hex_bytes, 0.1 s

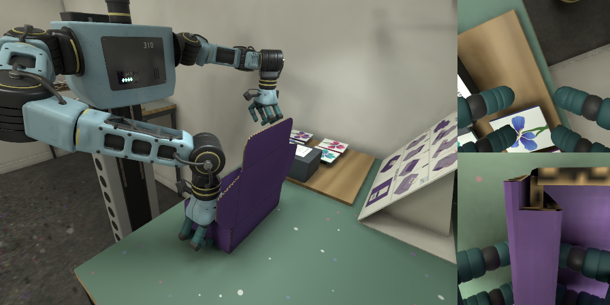R -38 419 377, 0 100 0, 62 1 78, 6, tips 19 -11 109, 19 11 106, -19 10 107, -19 -12 109. L 134 288 791, -1 100 0, -48 0 88, 28, tips 19 22 109, 19 -22 109, -19 -22 109, -19 22 109. Base. Camera 416, 1 45 89, 100 -3 0

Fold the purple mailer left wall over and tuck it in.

80C7FE7AE800800800D8A8007C27F580083E80480083D8048007C17F76C984A7D280A7F06C1C07800800800800800800800800800800800800800800800
